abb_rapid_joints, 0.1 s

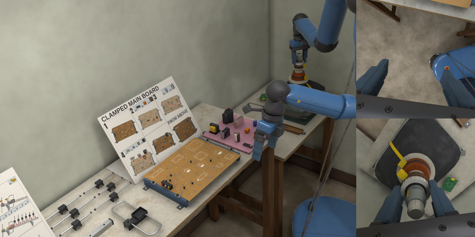R joints 73 13 83 0 -97 -5, 208 -635 278, 0 0 -100, 93 37 0, 48. L joints 17 -14 129 0 -103 135, 363 302 366, 19 6 -98, -46 -88 -14, 94. Torso joints 801. Base. Camera 321 1402 1174, 25 -82 -51, -97 -21 -12
T_ROB_R: MoveAbsJ [73.0,13.3,83.5,-0.1,-97.1,-4.8], vmax, fine, tool0;
T_ROB_R: g_MoveTo 48.2;
T_ROB_L: MoveAbsJ [17.2,-14.2,129.1,0.3,-103.4,134.9], vmax, fine, tool0;
T_ROB_L: g_MoveTo 94.0;
Set_torso [801.1];
Set_base [0.0,0.0,0.0];

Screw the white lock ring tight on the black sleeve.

T_ROB_R: MoveAbsJ [73.0,13.3,83.5,-0.2,-97.0,-9.3], vmax, fine, tool0;
T_ROB_R: g_MoveTo 39.7;
T_ROB_L: MoveAbsJ [17.3,-14.2,129.0,0.3,-103.2,134.9], vmax, fine, tool0;
